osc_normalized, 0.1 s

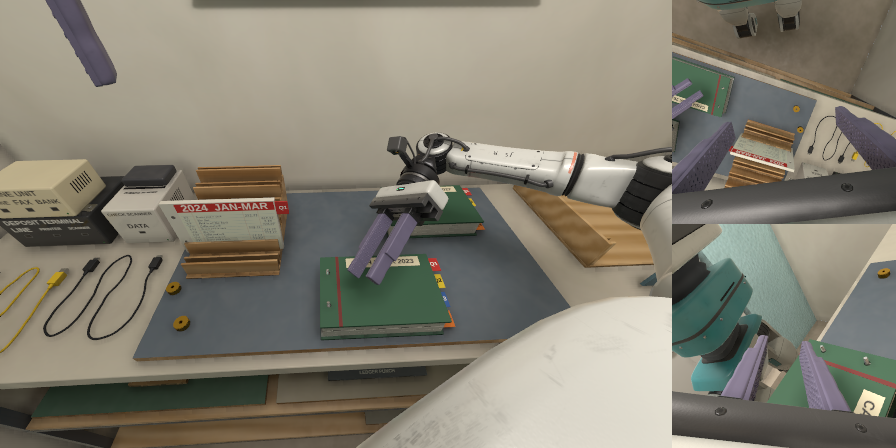R 337 -208 150, -39 84 -38, 81 12 -58, 41. L 368 63 457, 0 0 -100, 0 100 0, 128. Base. Head -30 43. Camera 142 -41 493, 63 -36 -69, -50 -87 0

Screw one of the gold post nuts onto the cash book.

[0.038, 0.097, -0.001, -0.038, -0.141, 0.164, 0.36, 0.000, 0.000, 0.000, 0.000, 0.000, 0.000, -1.00, 0.000, 0.000, 0.000, 0.000, 0.000]
